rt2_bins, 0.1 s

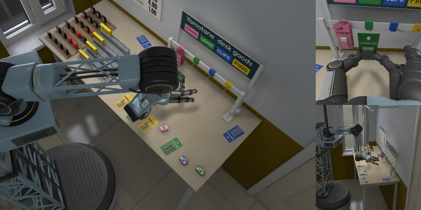R 738 49 966, 92 35 -16, 35 -94 -1, 29, tips 0 -28 176, 30 103 172, 0 23 178, -30 110 169. Base. Camera 303 -620 2087, 23 45 -86, 92 -39 4

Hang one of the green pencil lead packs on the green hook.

0 133 128 131 128 128 126 233 128 128 128 128 128 128 128 128 128 128 128 128 128 128 128
